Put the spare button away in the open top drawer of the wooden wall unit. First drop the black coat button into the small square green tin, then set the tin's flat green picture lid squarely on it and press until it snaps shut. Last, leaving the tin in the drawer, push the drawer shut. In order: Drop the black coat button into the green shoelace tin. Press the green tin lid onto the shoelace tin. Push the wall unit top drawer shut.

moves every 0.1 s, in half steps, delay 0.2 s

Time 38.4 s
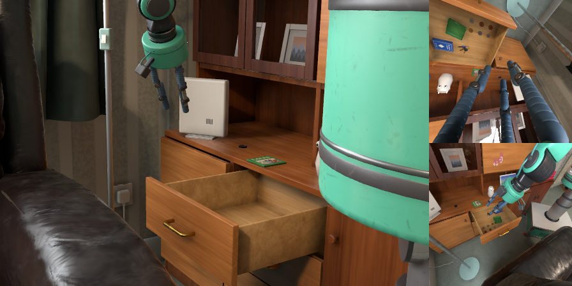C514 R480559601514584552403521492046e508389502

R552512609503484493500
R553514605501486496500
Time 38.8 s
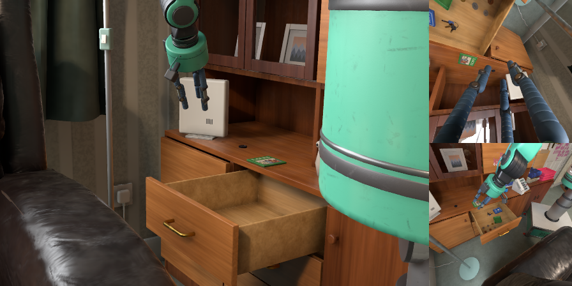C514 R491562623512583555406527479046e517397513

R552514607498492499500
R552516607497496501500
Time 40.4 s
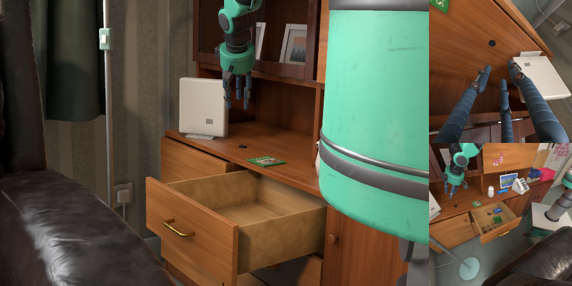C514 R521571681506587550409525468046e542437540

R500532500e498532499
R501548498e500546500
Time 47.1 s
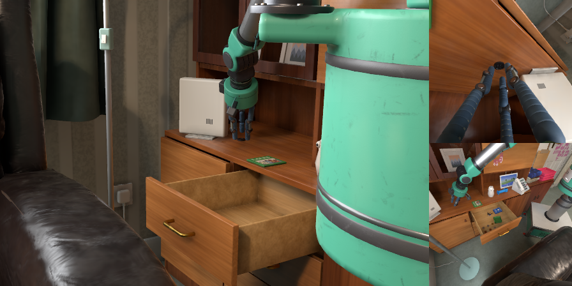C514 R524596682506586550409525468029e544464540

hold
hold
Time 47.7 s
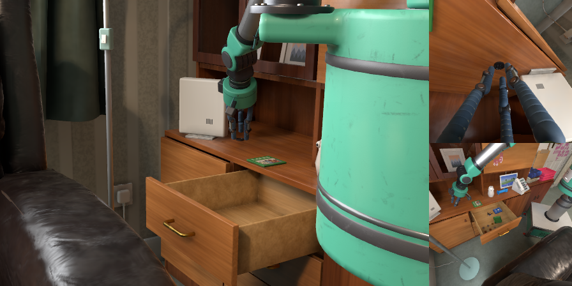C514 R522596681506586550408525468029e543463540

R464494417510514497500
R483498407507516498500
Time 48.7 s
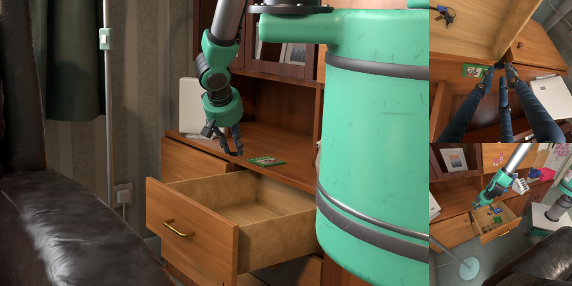C514 R518597631524579557405531498029e528435520

R519512393503520497500
R520518396501518498500
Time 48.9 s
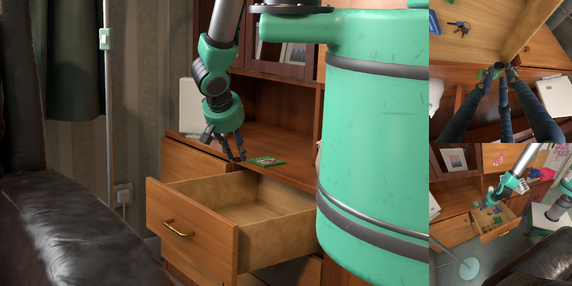C514 R520598619529577557405532505029e526433515

R516532405497518501500
R514544415492516503500
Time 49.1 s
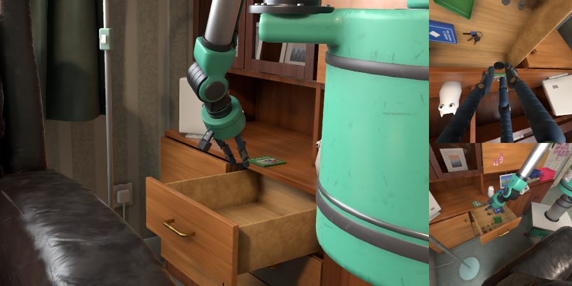C514 R521599611531577556406532510029e526433512

R511558429489512506500
R509570444486510509500
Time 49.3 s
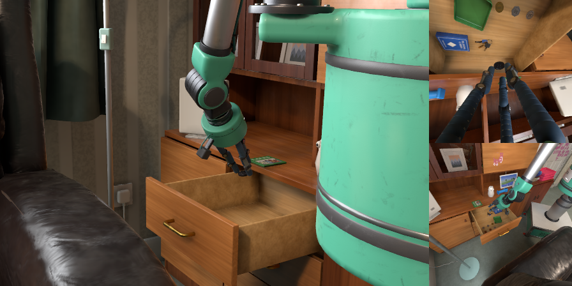C514 R522603602534577553406531515029e524432509

R507574462482506512500
R503576477481504514500
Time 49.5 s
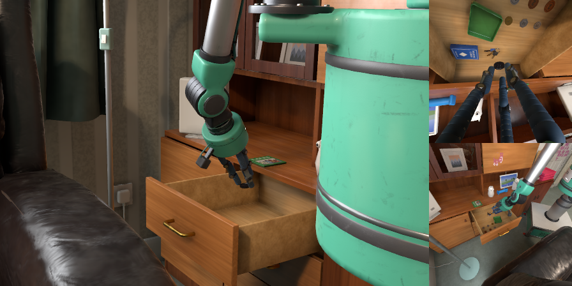C514 R523609594534580549406530517029e523434508

R502576484481502514500
R497574490481500514500
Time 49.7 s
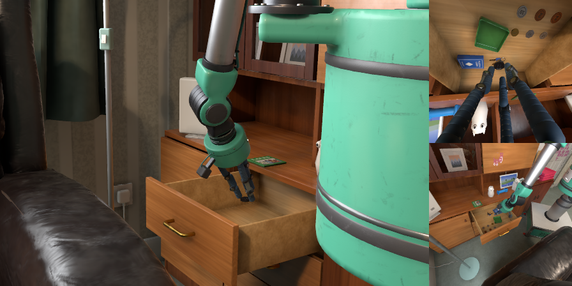C514 R524617591532585543405527517029e524438510

R497562497484500513500
R498550499487500510500
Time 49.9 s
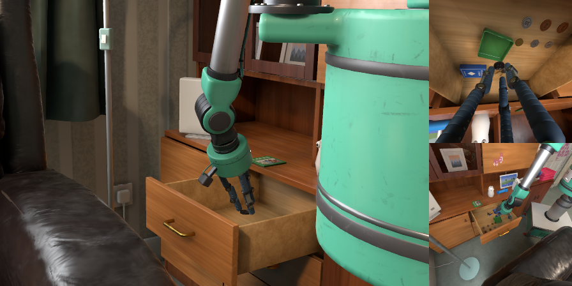C514 R524625590528588537404524517029e525442513

R500530500493500508500
R501512498
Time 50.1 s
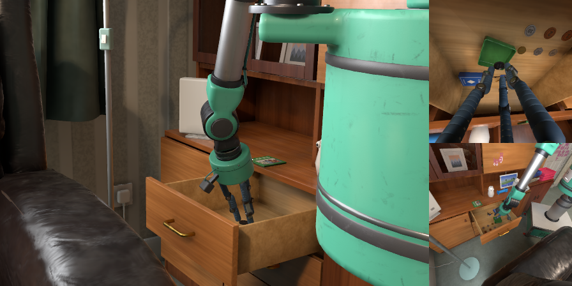C514 R523631589525591532403520516029e526446517

hold
hold
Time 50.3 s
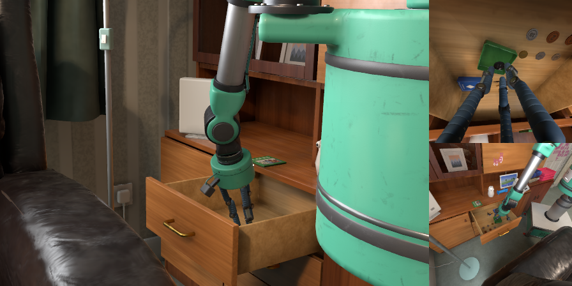C514 R523634589522593530403518515029e527449520

hold
hold
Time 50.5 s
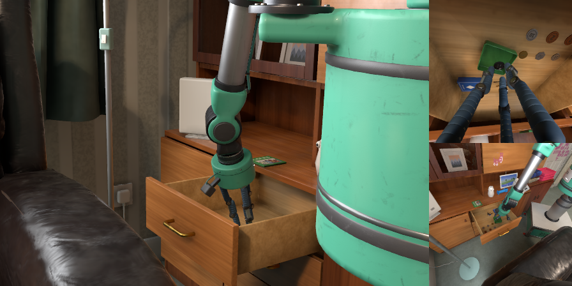C514 R523634589522593530403518515029e527448519

hold
R500498500500500500540
R500498500500500500540
R500500500500500500540
R500500500500500500540
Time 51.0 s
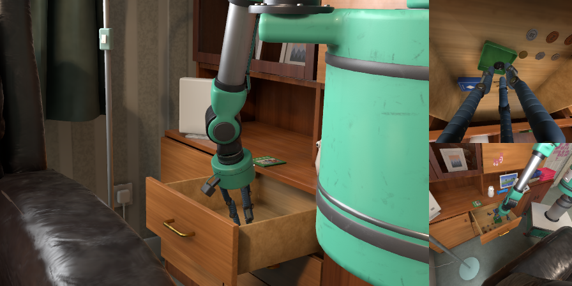C514 R523634589522593530403518515029e527448519

R500500500500500500540
R500498500500500500540
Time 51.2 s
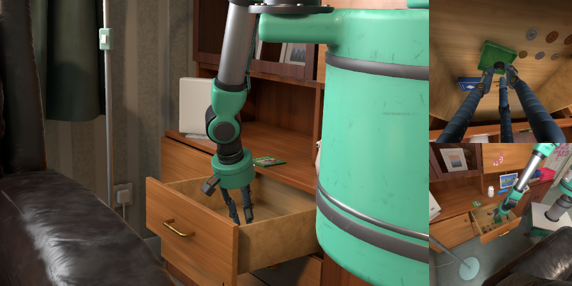C514 R523634589522593530403518515036e527448519

R500500500500500500540
R500500500500500500540
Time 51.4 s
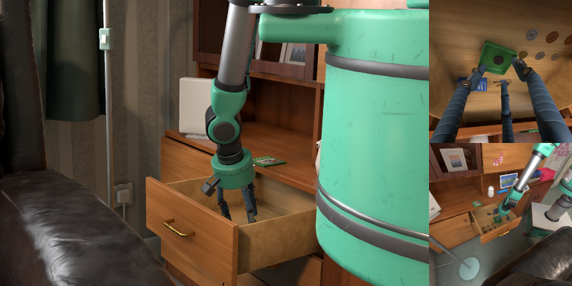C514 R523634589522593530403518515069e527448519

R500500500500500500540
R500498500500500500524
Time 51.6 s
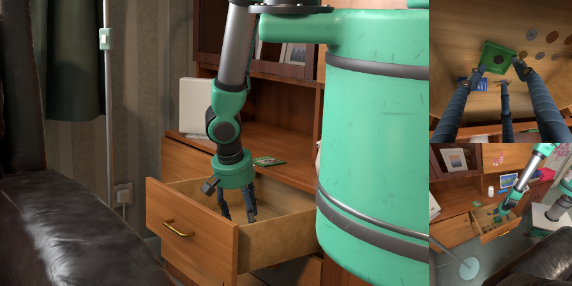C514 R523634589522593530403518515072e527448519

hold
hold
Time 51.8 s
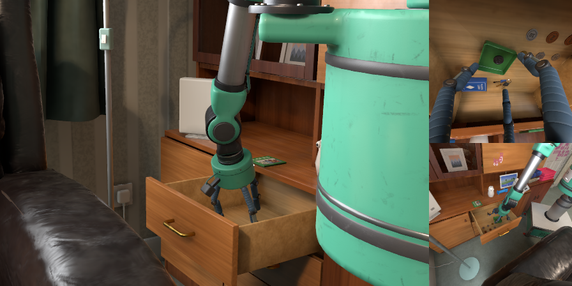C514 R523634589522593530403518515112e527448519

hold
hold
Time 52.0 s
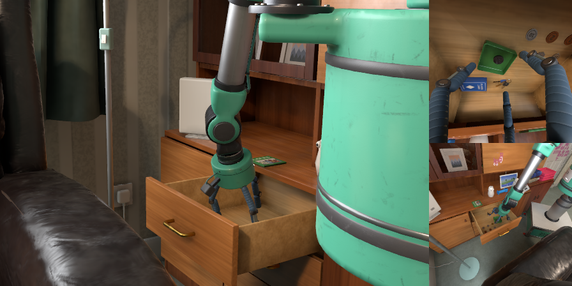C514 R523634589522593530403518515114e527448519

R502496501501500498500
R506488502504500495500
R508472507512500492500
R511448515520502487500
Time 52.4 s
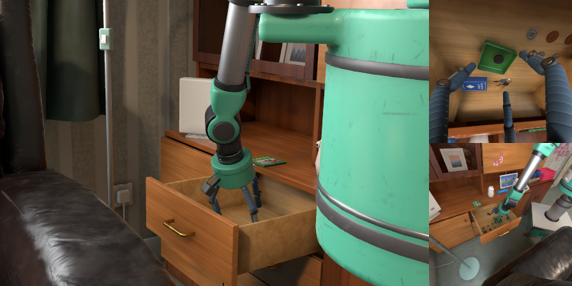C514 R524633589523592531403519515114e527448519

R515428527524504484500
R515416545522508483500
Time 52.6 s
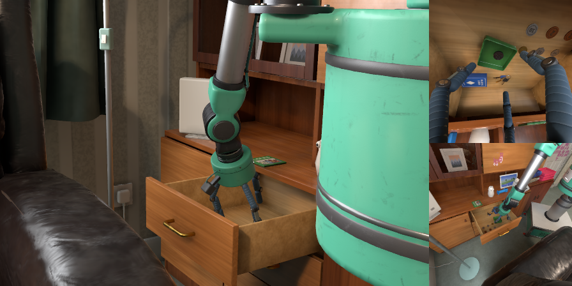C514 R525628591527589537404522517114e526446515

R512412561516510487500
R509414575507510494500
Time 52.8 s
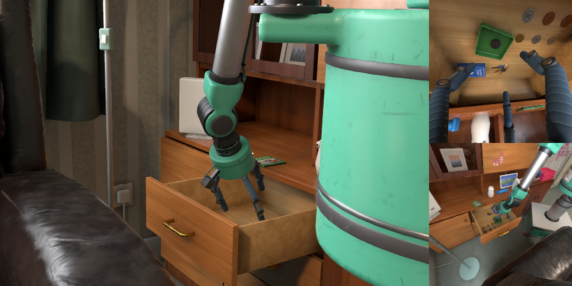C514 R526622593532585542405525520114e526445513

R507420580499512502500
R505430586491512507500
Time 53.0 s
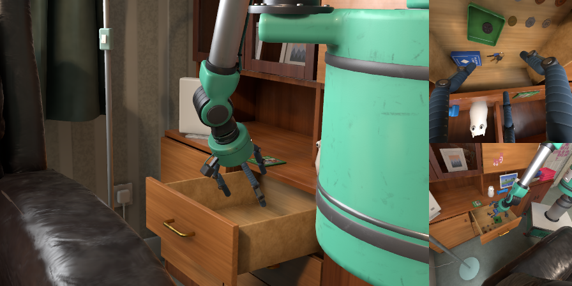C514 R527613600536582545407528524114e526441512

R500436588487512510500
R503440591484514513500
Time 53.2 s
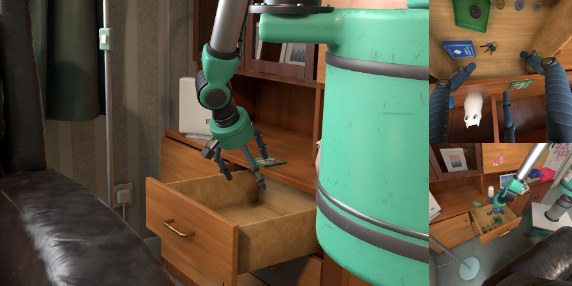C514 R528604610536584541408526528114e528434517

R504442592484514513500
R520454592486512514500
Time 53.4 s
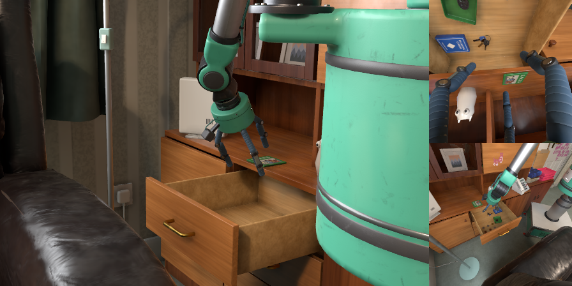C514 R528599617535586537408524530114e529432520

R535470587489510513500
R553490577493508508500
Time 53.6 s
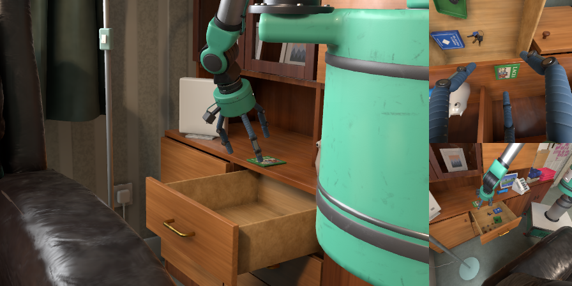C514 R530593629532590528409521534114e534431527

R559502562497506503500
R550512541
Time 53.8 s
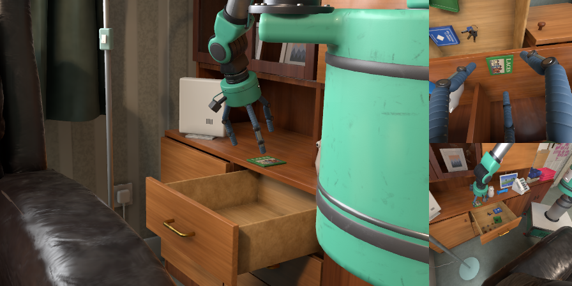C514 R534591636530592525409520536114e536432529

R535508527500502500500
Re509494516
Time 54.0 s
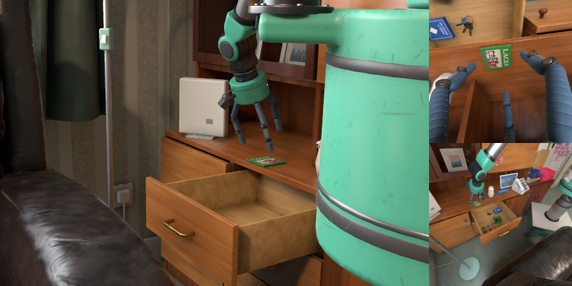C514 R541592642530593523409519538114e542438533

R506502502
Re499484508
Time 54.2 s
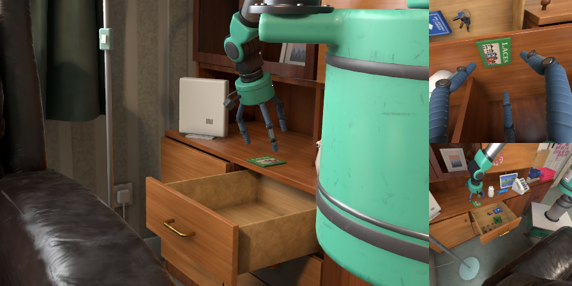C514 R543593644530593523410520538114e543439534

hold
R500500500
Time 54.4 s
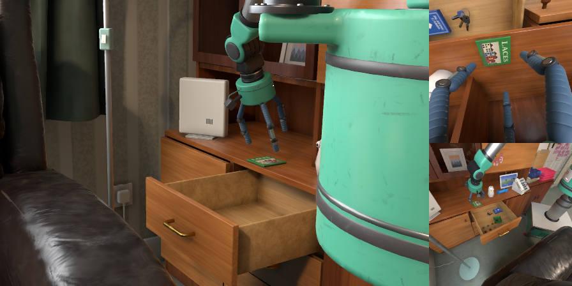C514 R543593644530593523410519538114e543439535

hold
hold
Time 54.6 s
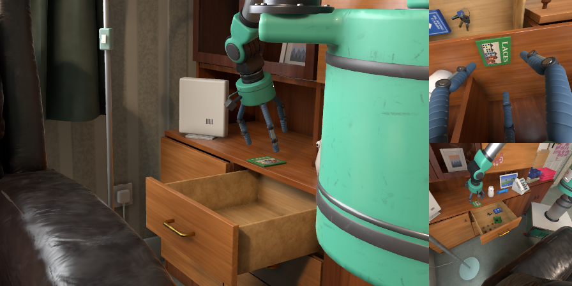C514 R543593643530593523410520538114e543438535

hold
R504510501
R508524501
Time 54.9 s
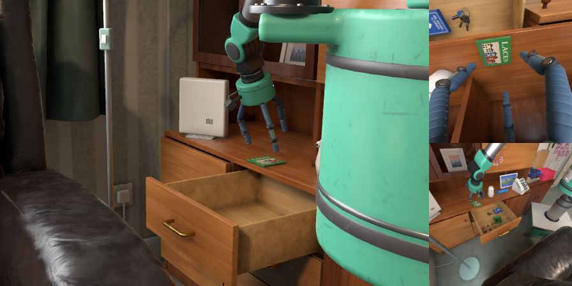C514 R543593644530593523410520538114e543438535

R513538501501498503500
R514542503
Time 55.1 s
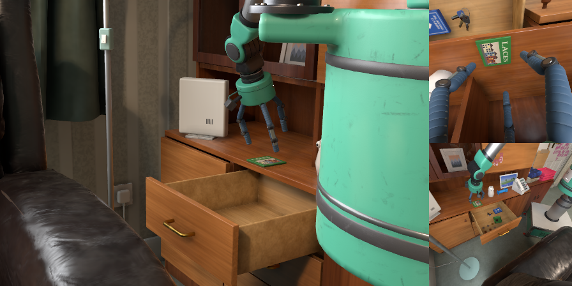C514 R543593644530593523410519538114e543439535

R512536503
R506528502
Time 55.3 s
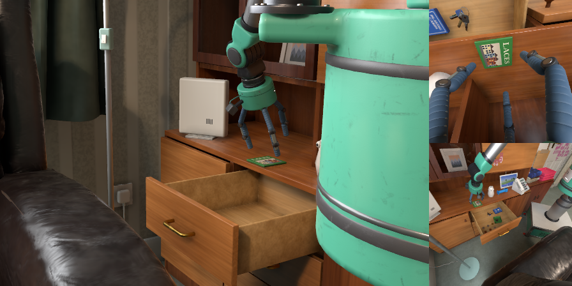C514 R544597644529593523409519538114e544441536

R502516501
R501514498
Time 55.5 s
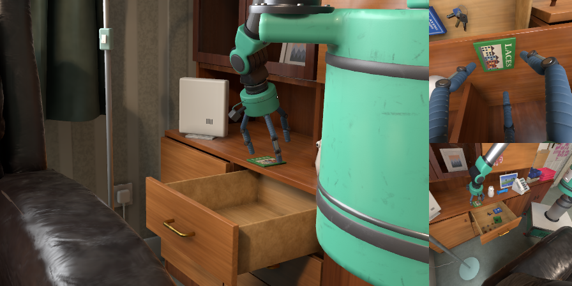C514 R546602644529593523409519537114e545445536

R500508500
hold
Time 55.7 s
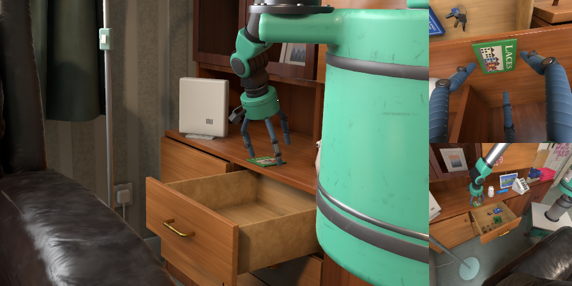C514 R546603644529593524409518537114e545447537

hold
R501506498500500500490
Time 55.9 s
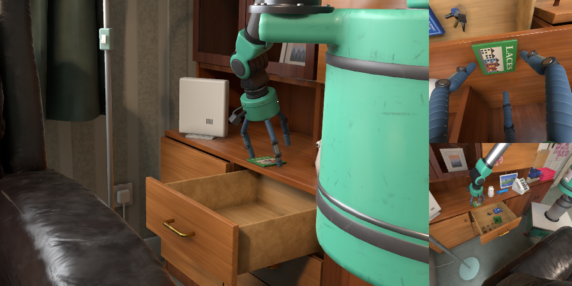C514 R546604644528593524409518537114e545447537

R501506498501500498490
R501506498503500499490
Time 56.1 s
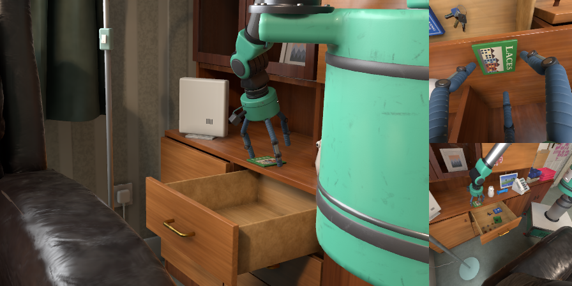C514 R546604644528593523409518537114e545447537

hold
R500506500500500500490
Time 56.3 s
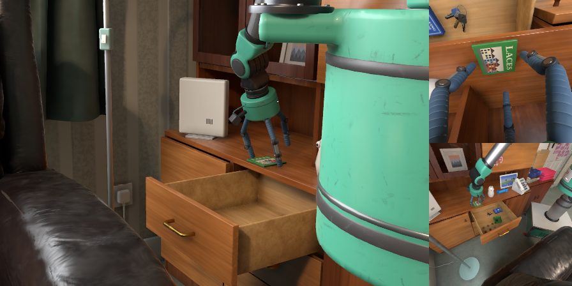C514 R546604644528593523409518537114e545447537

R502508501500500500460
R502508501503500499490
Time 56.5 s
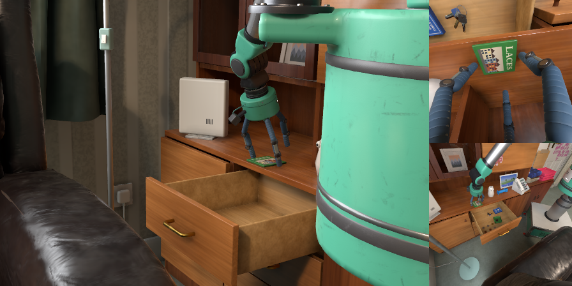C514 R546603644528593523409518537105e545447537

R504508500503502499460
R504510501503500499490
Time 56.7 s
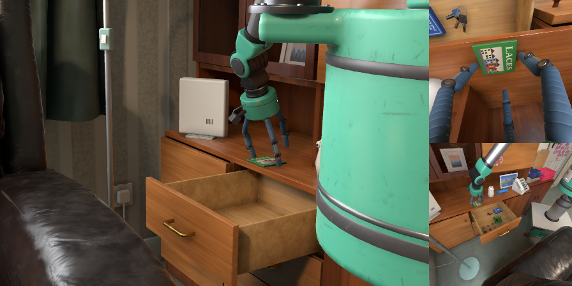C514 R545603644528593523409518537102e545447537

R502510501503500499490
R502510501503500499490
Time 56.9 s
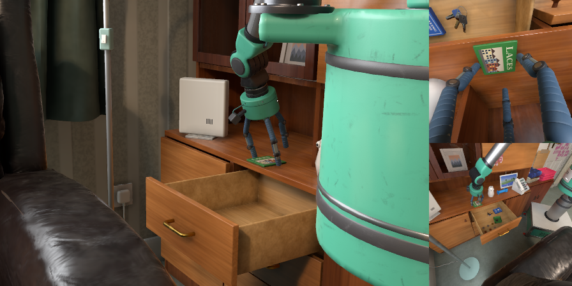C514 R545603644528593523409518537097e545447537

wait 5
R501502498
R497486497
R491472490
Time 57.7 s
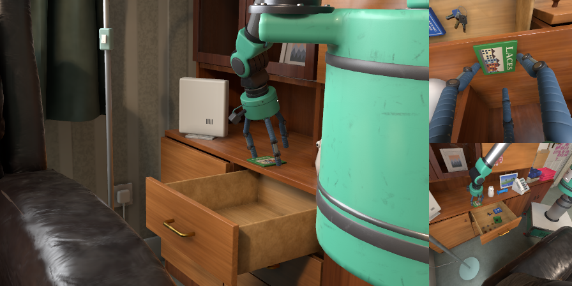C514 R545603644528593523409518537097e545447537

R482462486501500498500
R482472486
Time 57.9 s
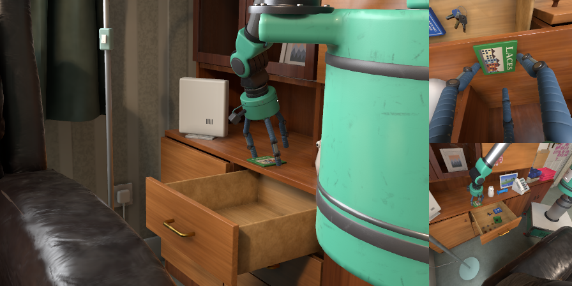C514 R545602644528593524409518538097e545443536

hold
hold
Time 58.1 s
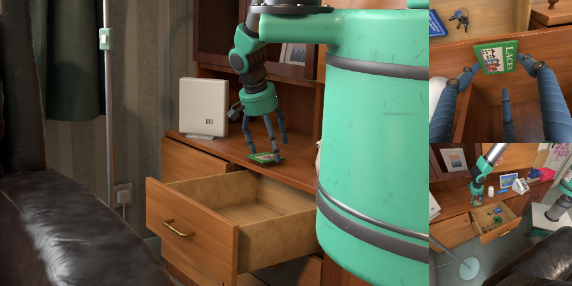C514 R543598642529593524409518538097e543440535

hold
hold
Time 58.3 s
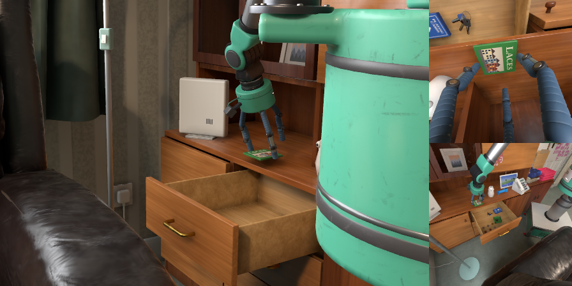C514 R542597641529593524409519538097e543440535

hold
hold
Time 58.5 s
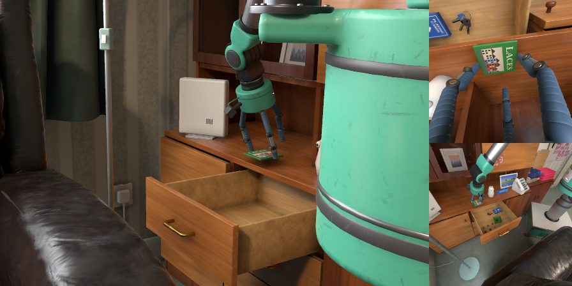C514 R543598642529593524409519538097e543440535

R500496500
hold
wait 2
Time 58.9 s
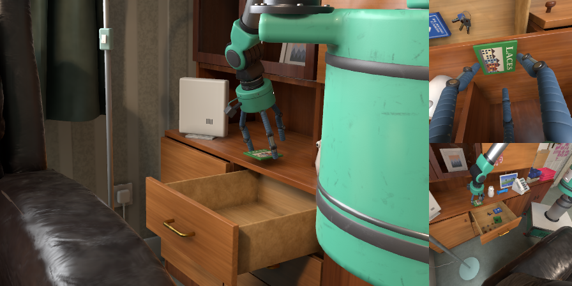C514 R543597642529593524409519538097e543440535

R490496494504500495500
R475492482508502490500
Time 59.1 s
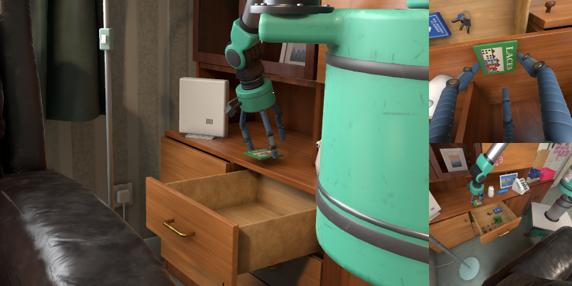C514 R543597642529593524409519538097e543440535

R457490462514504482500
R450492442518506477500
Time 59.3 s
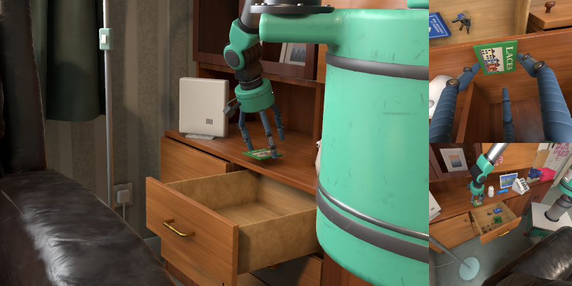C514 R541597641531592525410520538097e542439535

R458494417518510477500
R476500398514514482500
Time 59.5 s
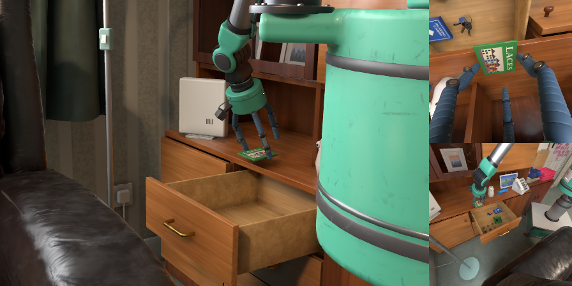C514 R537596637537588529412523541097e538438532

R496506391508516486500
R505510388504518489500
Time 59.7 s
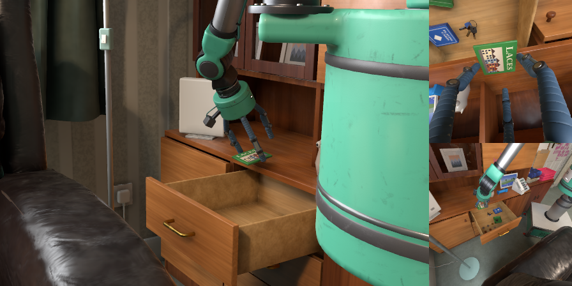C514 R532595625546582534416528547097e528435525

R512516389503518493500
R513522391500516496500
